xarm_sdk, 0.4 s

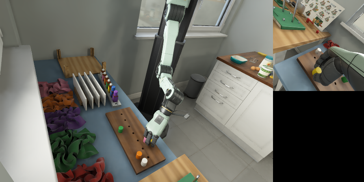R 736 164 48, 3 0 -100, 95 -31 3, 17, tips 19 36 148, 31 71 150, 8 73 150, -14 49 77. Base. Camera 1262 152 709, -79 -20 -58, -36 92 17
arm.set_servo_cartesian([735.9, 163.8, 48.4, 178.4, -0.3, 71.7])
arm.set_gripper_position(126)
arm.move_thumb(18.7, 35.6, 148.5)
arm.move_index(30.9, 70.9, 150.2)
arm.move_middle(8.4, 72.6, 149.7)
arm.move_ring(-13.8, 48.8, 77.2)
base.move(0.0, 0.0, 0.0)

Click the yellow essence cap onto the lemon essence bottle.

arm.set_servo_cartesian([719.2, 138.6, 114.3, 178.4, 0.1, 70.3])
arm.set_gripper_position(10)
arm.move_thumb(21.2, 51.8, 144.1)
arm.move_index(29.0, 61.4, 147.3)
arm.move_middle(7.4, 64.9, 146.2)
arm.move_ring(-13.8, 49.3, 72.1)
base.move(0.0, 0.1, 0.0)
